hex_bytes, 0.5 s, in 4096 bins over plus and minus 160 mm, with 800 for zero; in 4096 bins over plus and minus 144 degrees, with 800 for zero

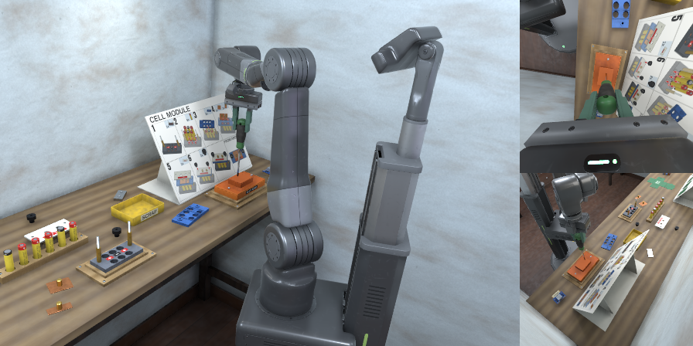R -17 522 1500, -1 100 0, -94 -1 33, 31. Base. Camera 1587, 3 41 91, 100 -8 0

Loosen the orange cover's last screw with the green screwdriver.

92B83481C801801B36CDC800800800
